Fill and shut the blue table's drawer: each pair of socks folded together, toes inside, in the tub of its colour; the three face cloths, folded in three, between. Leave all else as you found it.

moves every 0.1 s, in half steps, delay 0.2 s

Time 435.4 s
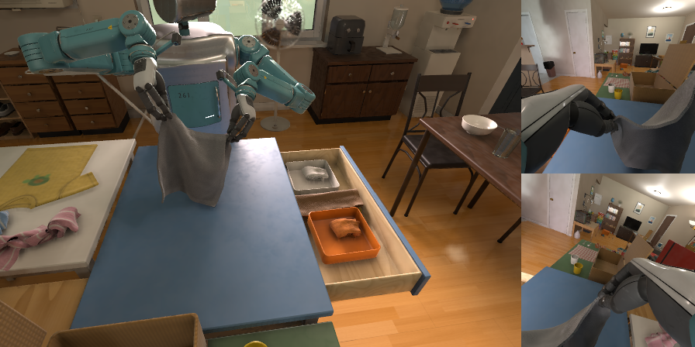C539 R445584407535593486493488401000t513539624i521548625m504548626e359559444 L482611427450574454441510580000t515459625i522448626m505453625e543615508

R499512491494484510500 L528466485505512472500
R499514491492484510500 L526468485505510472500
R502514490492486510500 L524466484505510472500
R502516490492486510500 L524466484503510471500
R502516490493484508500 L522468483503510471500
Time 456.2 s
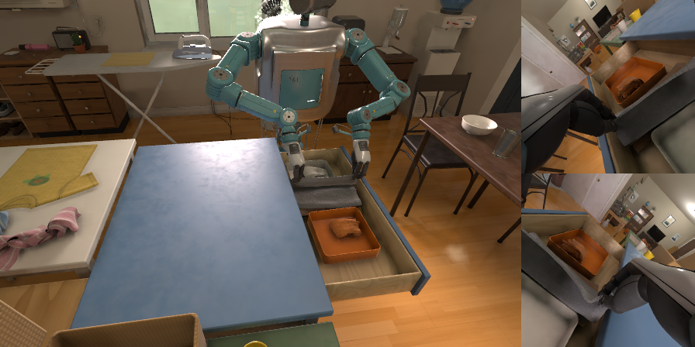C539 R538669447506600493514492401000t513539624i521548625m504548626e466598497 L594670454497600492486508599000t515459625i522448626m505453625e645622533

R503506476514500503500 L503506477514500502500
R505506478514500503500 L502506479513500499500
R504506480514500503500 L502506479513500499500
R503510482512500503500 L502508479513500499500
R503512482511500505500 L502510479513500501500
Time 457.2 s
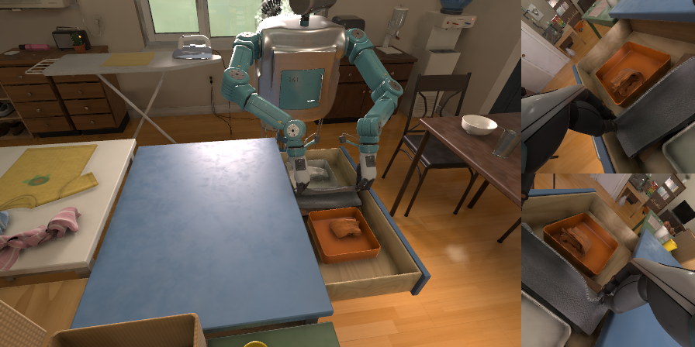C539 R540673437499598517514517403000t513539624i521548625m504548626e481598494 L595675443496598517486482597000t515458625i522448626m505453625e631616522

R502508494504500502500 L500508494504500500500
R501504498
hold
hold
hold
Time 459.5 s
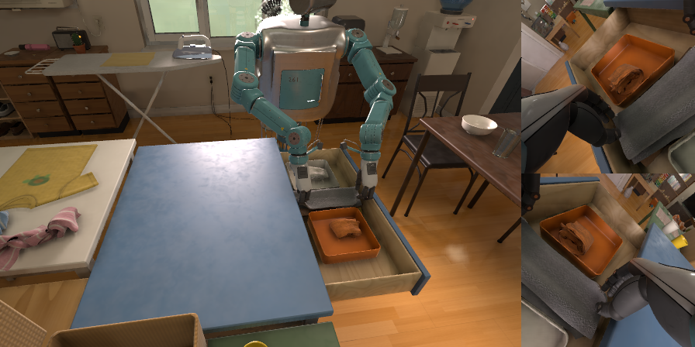C539 R540676433496597523513523404022t515528624i521566626m504566626e488601494 L596677440497597523486476596022t515472624i521434625m504435625e623614519

R502472494494500500500 L500470496494500500500
R501468498492500499500 L499466497492500499500e523486501
R500464500490500498500 L499464502490500498500
R498460504486500498500 L500460506486500497500
R498456510482500497500 L500454511482500497500
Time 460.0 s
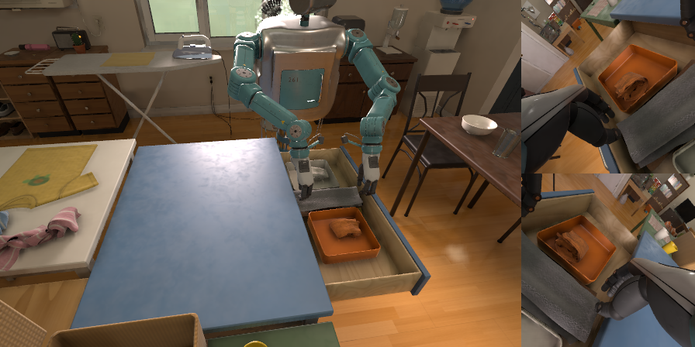C539 R541669432498598517514518403022t515528624i521566626m504566626e486597493 L595670439497598517486482597022t515472624i521434625m504435625e626612519

R498448514480500496500 L498448516479500498500
R497444518479500498500 L495442522479500498500
R497440523479500498500e462464504 L497438524479500498500
R497438524480500496500e465464505 L496438526480500496500
R496452520486500498500 L497450523486500497500
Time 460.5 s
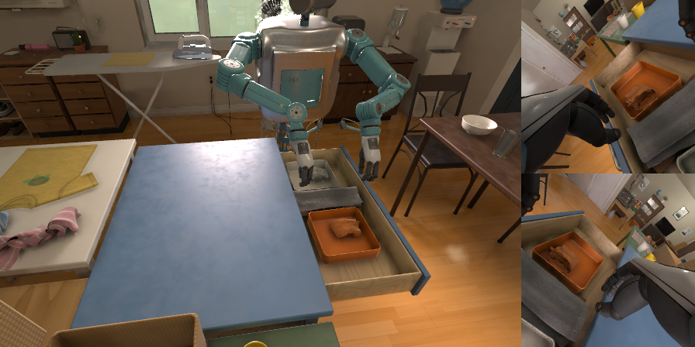C539 R541656435500600500514500401022t515528624i521566626m504566626e476590493 L595656442500600500486500599022t515472624i521434625m504435625e638611523

R497468512492500499500 L497468514492500499500
R500488504496500498500 L500486506
R500496500
L500500500500500500500
hold
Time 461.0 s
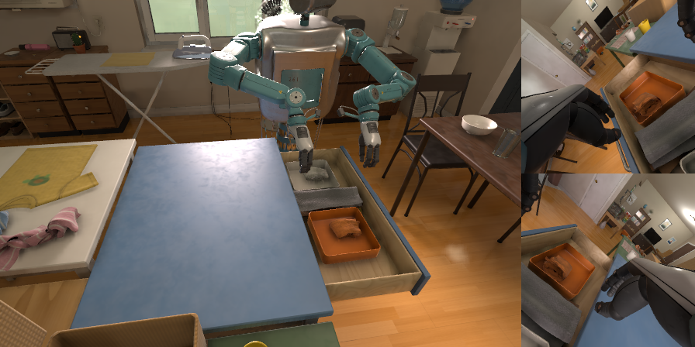C539 R540647438502599489514489402022t515528624i521566626m504566626e469584495 L595646446501599490486510598022t515472624i521434625m504435625e644609525

hold
B500504493
B500513481
B499523469
B499531457
B500538447
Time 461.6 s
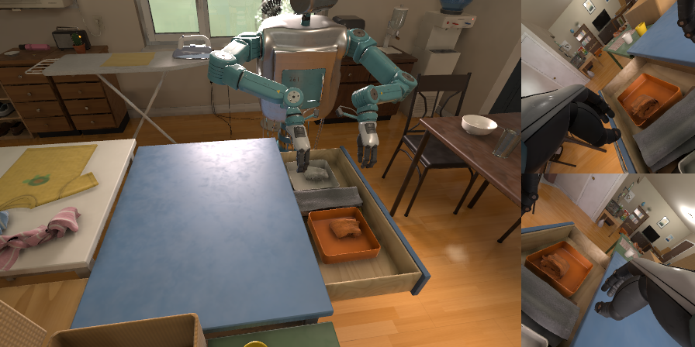C539 R537647439501599489510489401022t515528624i521566626m504566626e469584497 L592647444501599490490510599022t515472624i521434625m504435625e644609523

B500544438
B500548432
B501550429
B501552427
B501551428
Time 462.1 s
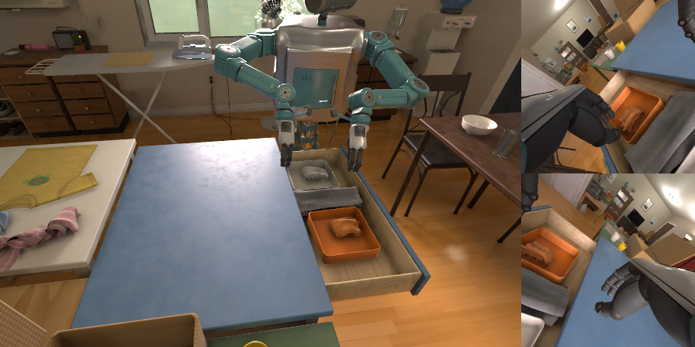C539 R525646447499599489487489401022t515528624i521566626m504566626e471584518 L579647440499599490513510599022t515472624i521434625m504435625e648609506

B501549431
B500545437
B500539444
B500532453
B500524465
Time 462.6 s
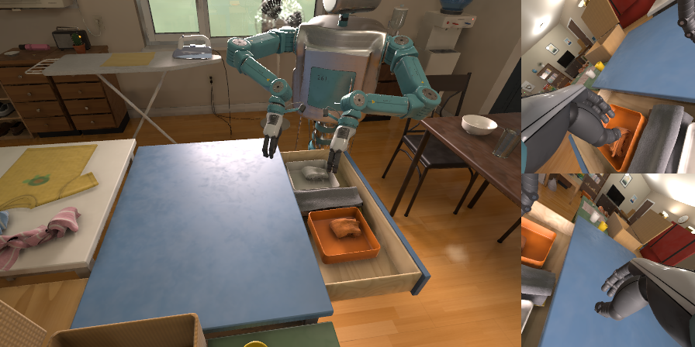C539 R513647459496599490462489408022t515528624i521566626m504566626e480584542 L564647438496599491538510592022t515472624i521434625m504435625e647609484

B500516477
B500507489
B500505493
B501512485
B502524471
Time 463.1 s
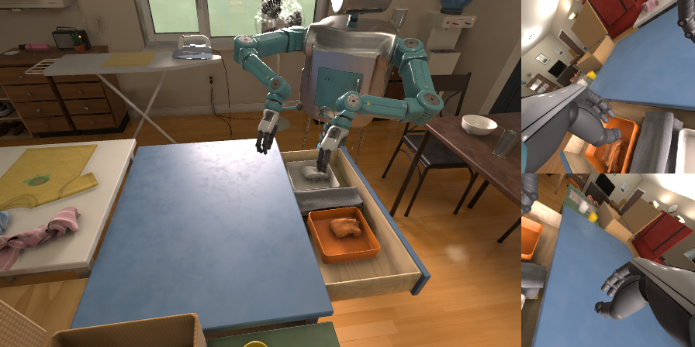C539 R509647465495599491453489413022t515528624i521566626m504566626e486584552 L557647439495599491547510588022t515472624i521434625m504435625e644609474

B504534457
R503500499 B505543446
B506550438
B507554432
B508556429
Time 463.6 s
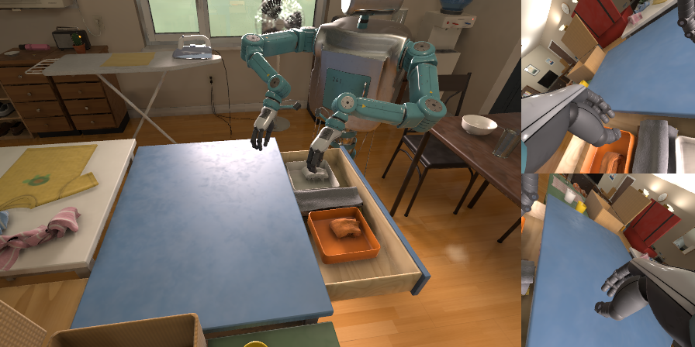C539 R505647471494599491440489421022t515528624i521566626m504566626e493584560 L549647438494599492560510579022t515472624i521434625m504435625e641609462

B508557428
B508555430
B508551435
B507546442
B505539451
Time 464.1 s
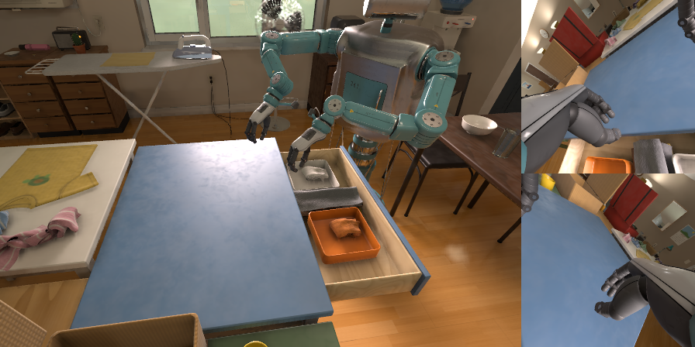C539 R501646483492599493421489440022t515528624i521566626m504566626e513584572 L534647439492599494579510560022t515472624i521434625m504435625e629609437

B503529462
B502519474
B501509488
hold
hold
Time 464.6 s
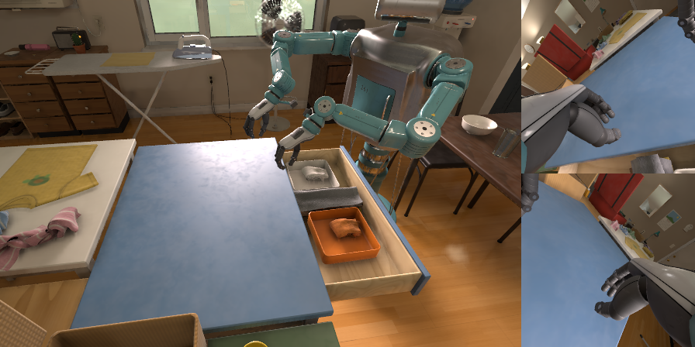C539 R499647490491599495413489453022t515528624i521566626m504566626e527584576 L525647442491599495587510548022t515472624i521434625m504435625e618609424

hold
hold
hold
L511500500499500502500t500505500i500496500m500496500
L526502500498502506500t500506500i500494500m500494500
L549504496493504512500i500495500
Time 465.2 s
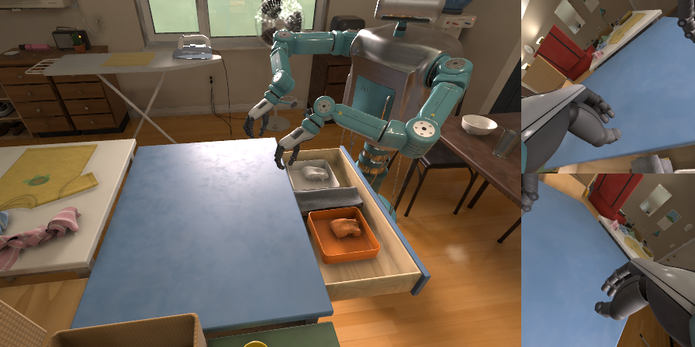C539 R499647490491599495413489453022t515528624i521566626m504566626e527584576 L525647442491599495587510548022t515472624i521434625m504435625e617609424

L569504496491506516500
L580506496491508518500
L581508496491508518500
L581510496491506518500
L581510496492506519500e592502475
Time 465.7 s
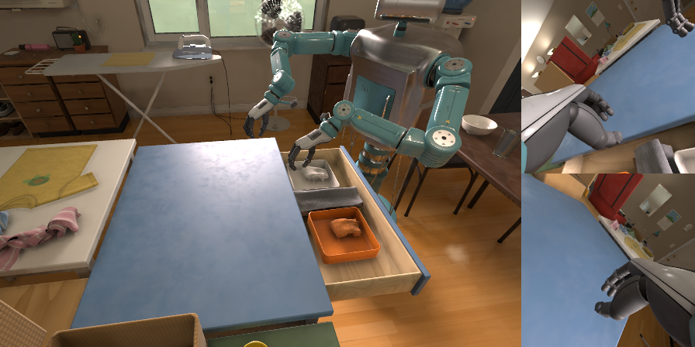C539 R499647490491599495413489453022t515528624i521566626m504566626e528584576 L539647441479597490587523543033t515477624i521429625m504429625e632613416

L579512497492508519500e597496479
L579514497492510520500e600494487
L580514496492510520500e603490490
L580516496494512521500e603482496
L580518496494512521500e598474503
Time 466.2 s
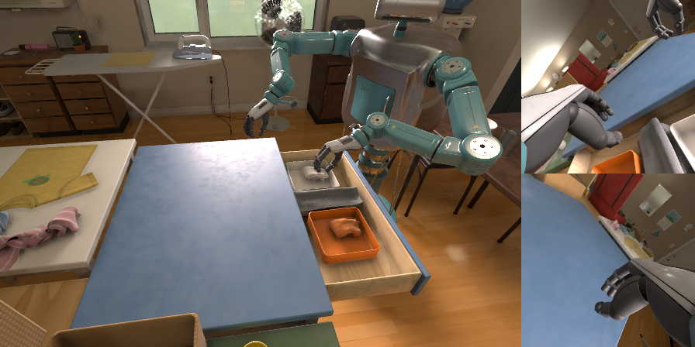C539 R499646490491599495413489453022t515528624i521566626m504566626e528584576 L560650440461591484584542534033t515477624i521429625m504429625e658614410

L579518497493512523500
L579520497491512522500
L574520498492510520500
L555516498494508515500
L533510498496506509500
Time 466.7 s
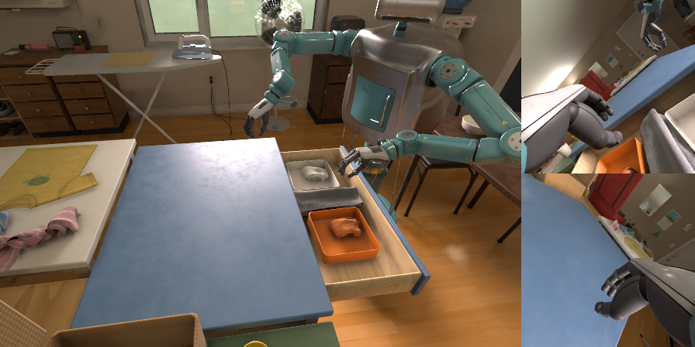C539 R499646490491599495413489453022t515528624i521566626m504566626e528584576 L581654439442580484577560522034t515477624i521429625m504429625e684607411

L515504500
hold
hold
hold
hold
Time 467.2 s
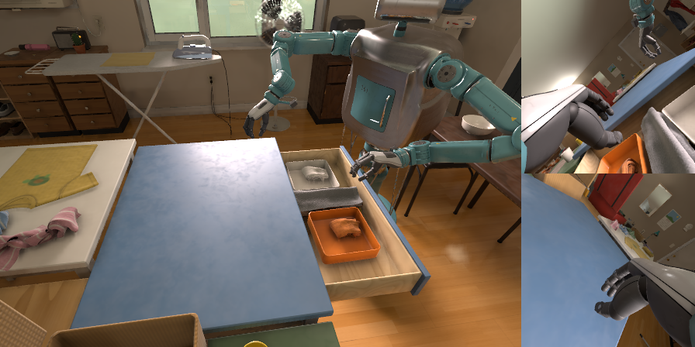C539 R499647490491599495413489453022t515528624i521566626m504566626e528584576 L589656439435575484573567517034t515477624i521429625m504429625e690603412

hold
L498500499
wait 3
L511500500500502504500
L524500499500502506500
L546506499499504508500
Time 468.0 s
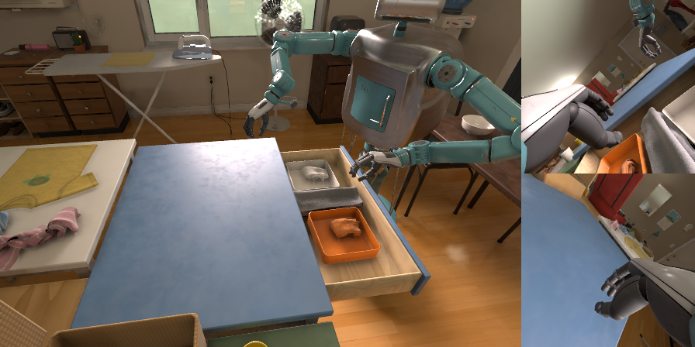C539 R499647490491599495413489453022t515528624i521566626m504566626e528584576 L589656438435574484572567517034t515477624i521429625m504429625e690603412

L561510499497504512500
L568514497497504514500
L567516499497506514500
L563522500497506514500
L560524501497506514500
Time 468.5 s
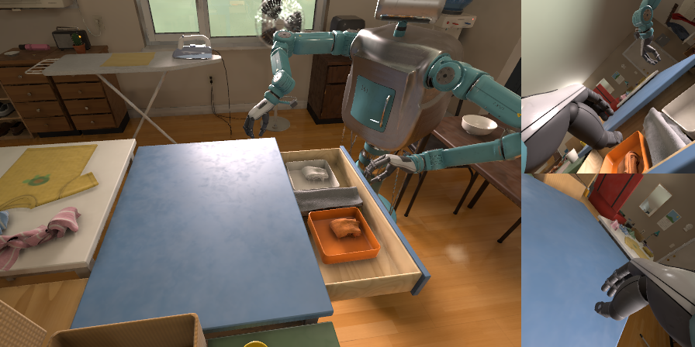C539 R499647490491599495413489453022t515528624i521566626m504566626e528584576 L603658438427567486566574513034t515477624i521429625m504429625e695597413

L558526502498506514500
L556528501499506513500
L553534502
L550542503499500502500
L542550504
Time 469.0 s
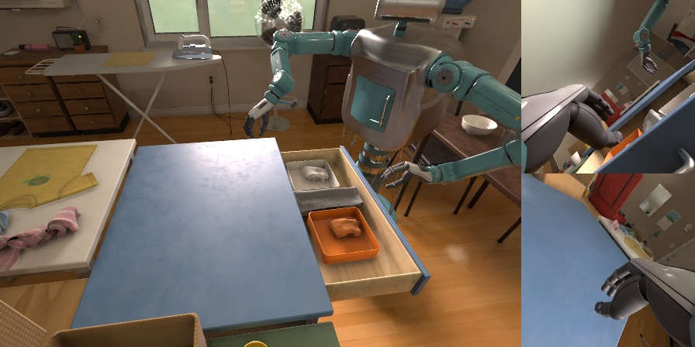C539 R499647490491599495413489453022t515528624i521566626m504566626e528584576 L618664438419558489557582508034t515477624i521429625m504429625e697598414

L527554502
L515558500
L506560500
L502548501
L500530500e487526506
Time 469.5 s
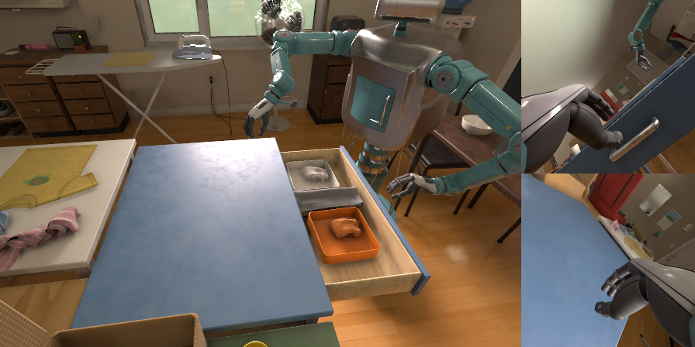C539 R499647490491599495413489453022t515528624i521566626m504566626e528584576 L626678439419557488556582508034t515477624i521429625m504429625e697608417

L500514500
hold
hold
L500500500
hold
L496504498
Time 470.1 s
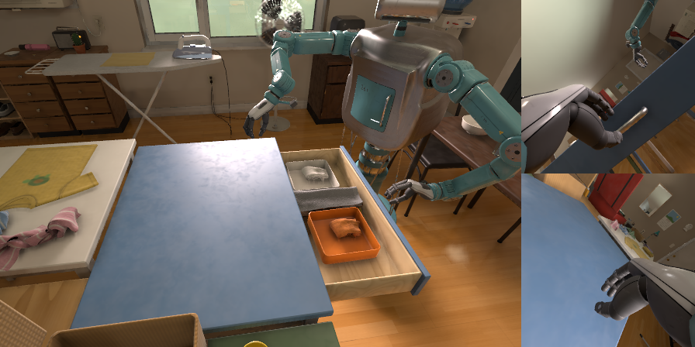C539 R499647490491599495413489453022t515528624i521566626m504566626e528584576 L627684439419557488557582508034t515477624i521429625m504429625e695614418

L492508499
L482514497
L476520495
L473524493
L474522496
L480516496
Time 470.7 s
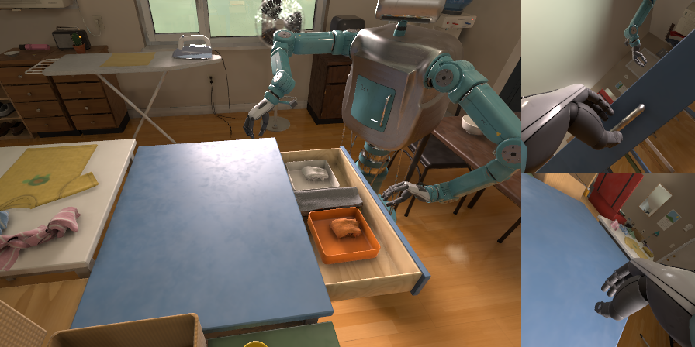C539 R499647490491599495413489453022t515528624i521566626m504566626e528584576 L623687438419557488557582508034t515477624i521429625m504429625e693616419

L488510497
hold
L497502501
hold
L500500500
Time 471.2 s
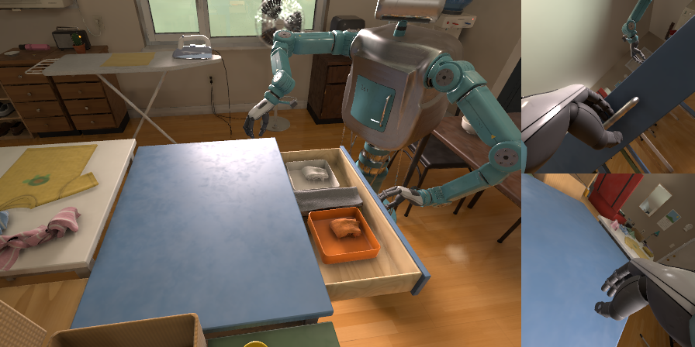C539 R499647490491599495413489453022t515528624i521566626m504566626e528584576 L619691437419557488557582508034t515477624i521429625m504429625e691620420

hold
hold
L502500501
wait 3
Lt500495500i500505500m500505500
hold
Lt500495500i500505500m500505500
Lt500496500i500505500m500505500
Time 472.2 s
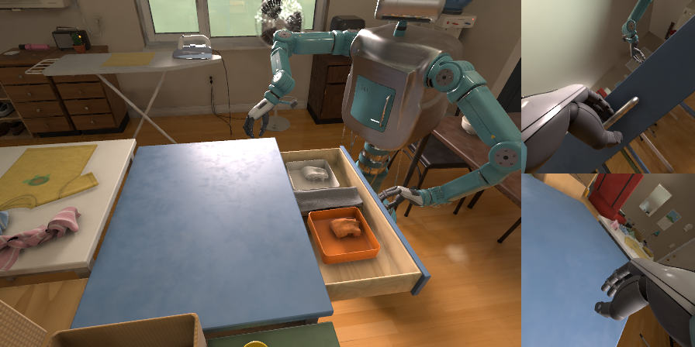C539 R499647490491599495413489453022t515528624i521566626m504566626e528584576 L619691438419557488557582508031t515476624i521430625m504430625e691620420

Lt500496500i500505500m500505500
Lt500496500i500505500m500505500
Lt500496500i500505500m500505500
Lt500496500i500505500m500505500
Lt500496500i500505500m500505500
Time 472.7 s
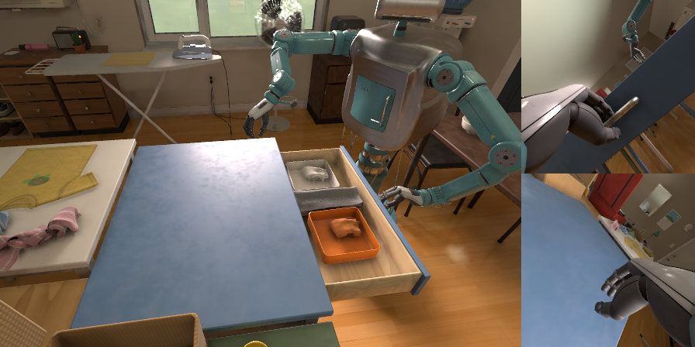C539 R499647490491599495413489453022t515528624i521566626m504566626e528584576 L619691438419557488557582508016t515469624i521438625m504438625e691620420

Lt500496500i500506500m500505500
Lt500496500i500503500m500506500
Lt500496500i500500499m500500499
Lt500495500m500499499
Lt500495498i499507498m500504498
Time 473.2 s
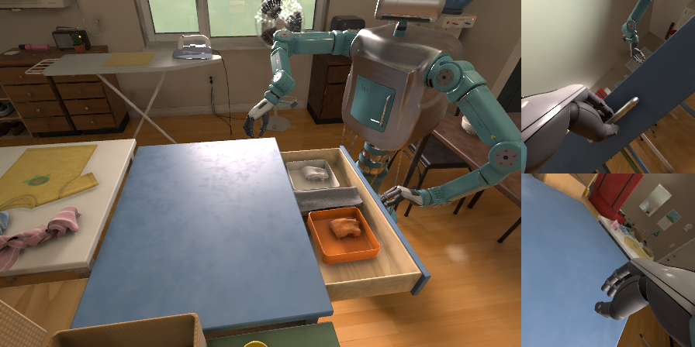C539 R499647490491599495413489453022t515528624i521566626m504566626e528584576 L619691438419557488557582508004t515463624i521444626m504445626e691620420

Lt501486494i499514496m501509497
Lt503477489i498520492m501512495
Lt503475488i498520491m501511495
hold
Lm500507496
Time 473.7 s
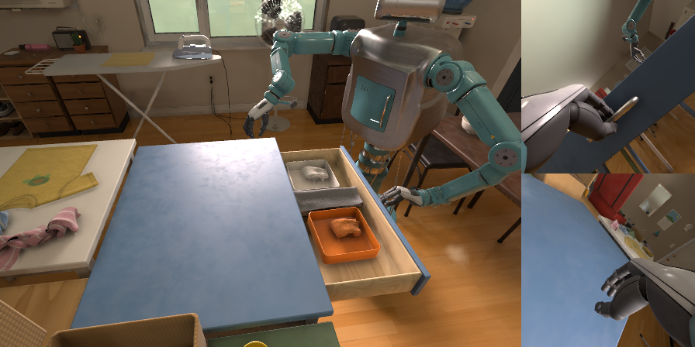C539 R499647490491599495413489453022t515528624i521566626m504566626e528584576 L618691437419557488557582509000t515460623i522447625m504448625e691620420

hold
hold
L508496501
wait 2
L498496499
L487496499
L467494495
L447494492
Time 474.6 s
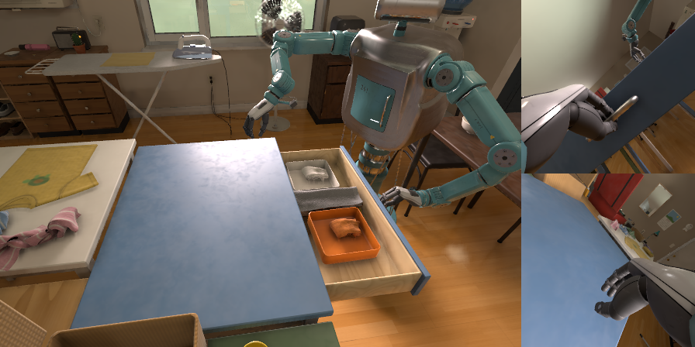C539 R499647490491599495413489453022t515528624i521566626m504566626e528584576 L618692437419558488557582509000t516458623i523448625m504451624e691621420

L434492488t504477489m500504498
L427488488
L427488488
L430488487
L432488487
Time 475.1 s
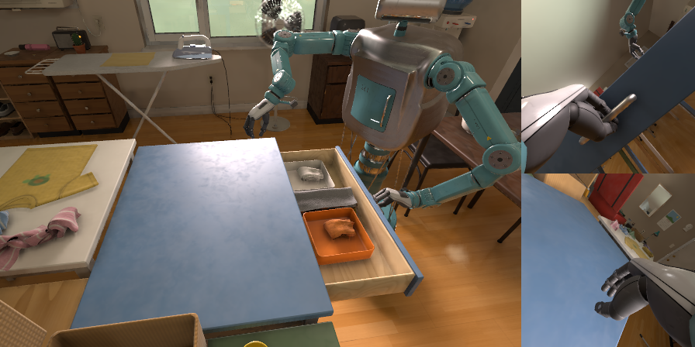C539 R499646490491599495413489452022t515528624i521566626m504566626e528584576 L607692436419558489557582508000t514459623i522453623m504455622e687623420

L434488488
L435488489
L435488489
L437488490
L440488489
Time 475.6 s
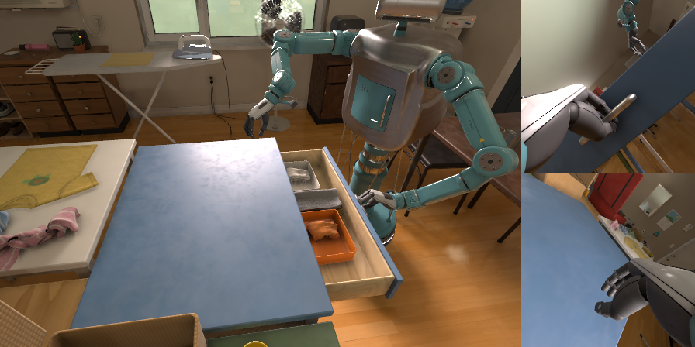C539 R499646490491599495413489453022t515528624i521566626m504566626e528584576 L592692434419558489557582508000t514459623i522453623m504455622e681627420

L440488489
L442488489
L444488490
L444488490t504476489
L445488491
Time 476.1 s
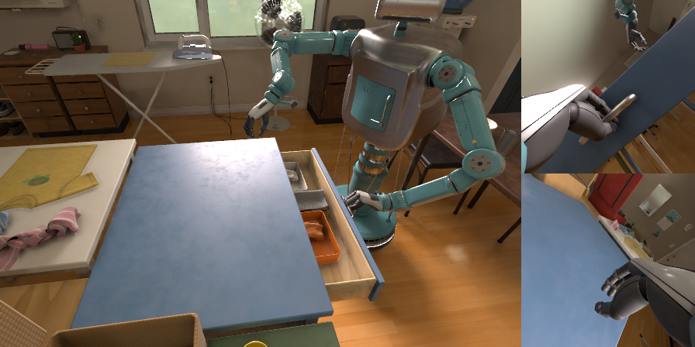C539 R499646490491599495413489453022t515528624i521566626m504566626e528584576 L579692432419558489557582508000t514459623i522453623m504455622e674630421

L446488489
L448488490
L450488490
L452488491
L452488491
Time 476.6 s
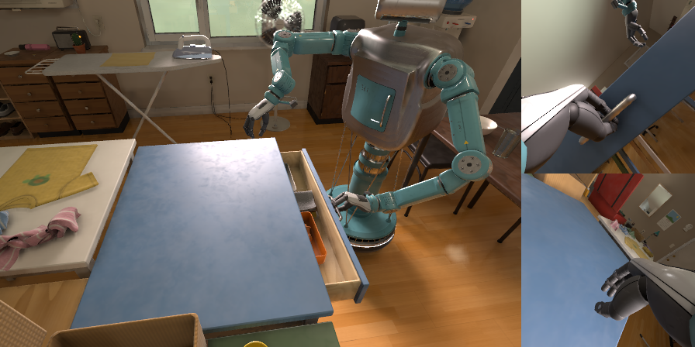C539 R499646490491599495413489453022t515528624i521566626m504566626e528584576 L568692430419557488557582508000t514459623i522453623m504455622e668633423

L452488491
L454488492e467500497
L456488491
L458488492
L458488492
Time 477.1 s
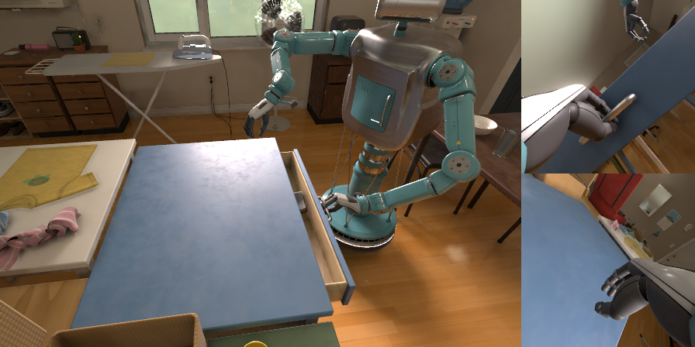C539 R499647490491599495413489453022t515528624i521566626m504566626e528584576 L559693429419557488557582508000t514459623i522453623m504455622e661635424

L460486492
L462486493
L462486493
L464486492
L468488494
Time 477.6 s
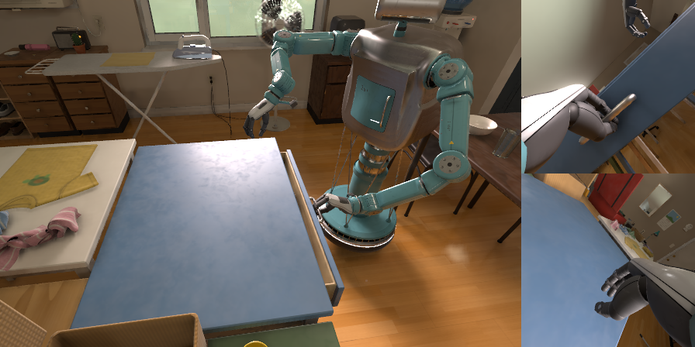C539 R499647490491599495413489453022t515528624i521566626m504566626e527584576 L551693428419558488557582508000t514459623i522453623m504455622e655636425

L474488494
L478488495
hold
hold
hold
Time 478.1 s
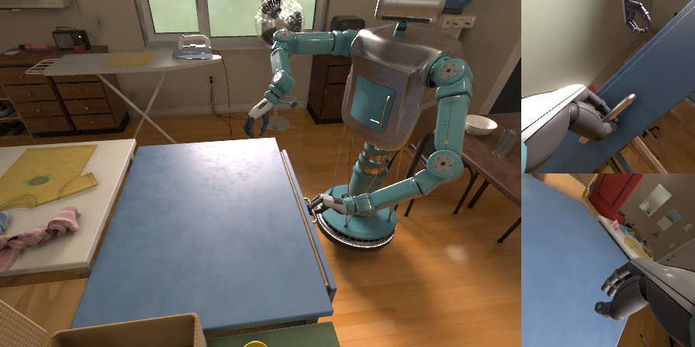C539 R499646490491599495413489453022t515528624i521566626m504566626e527584576 L546693427419557488557582508000t514459623i522453623m504455622e651637426

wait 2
L483488495498500504500
L476490495499500508500
L473492493499500508500
L473492493499500508500
L473494493499500508500
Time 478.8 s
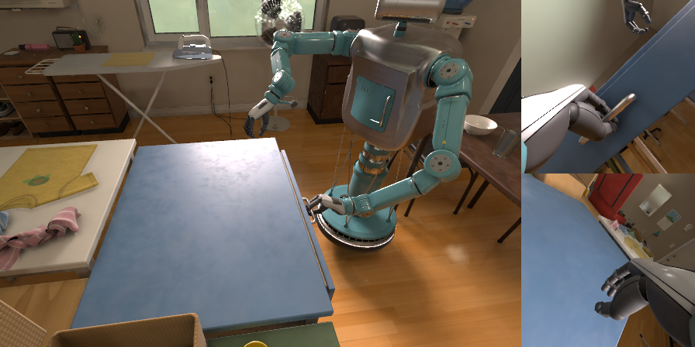C539 R499646490491599495413489453022t515528624i521566626m504566626e528584576 L545693427418555488555583508000t514459623i522453623m504455621e649638428

L473494493499498508500m501502499
hold
hold
hold
L484494496
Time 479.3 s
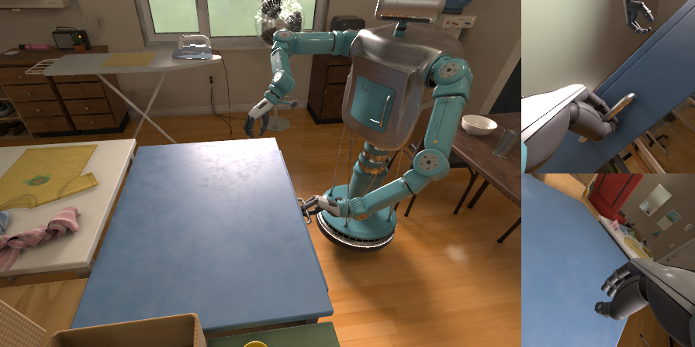C539 R499647490491599495413489453022t515528624i521566626m504566626e528584576 L541693426414550487550587507000t514458623i522454623m505455622e643639431

L478494495
L476494495
L478494495
L482494497
hold
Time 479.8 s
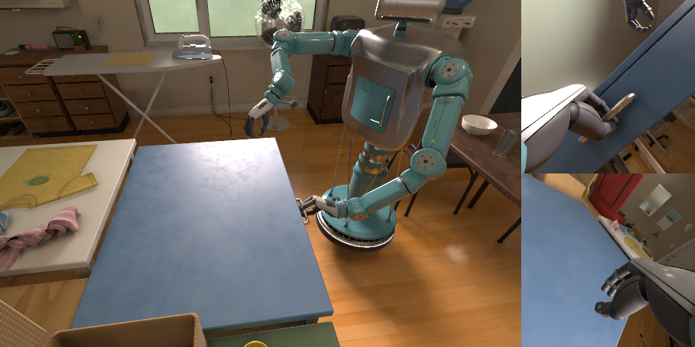C539 R499647490491599495413489453022t515528624i521566626m504566626e527584576 L538693426414550487550587507000t514458623i522454623m505455622e641640432

hold
hold
L486494497
L482494497
L480494496
L482494497
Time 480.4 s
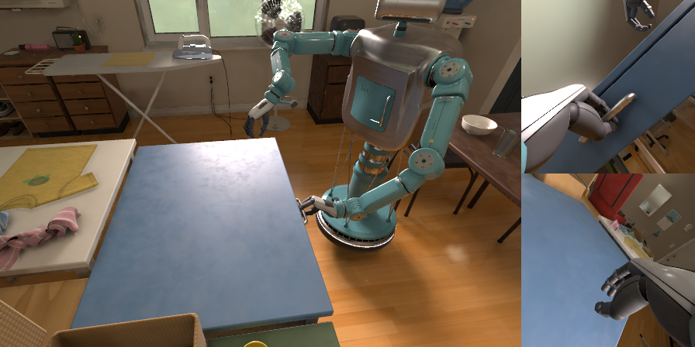C539 R499646490491599495413489453022t515528624i521566626m504566626e527584576 L537692426414550487550587507000t514458623i522454623m505455622e640640433

hold
L488494497
hold
hold
L484494498
L478494495
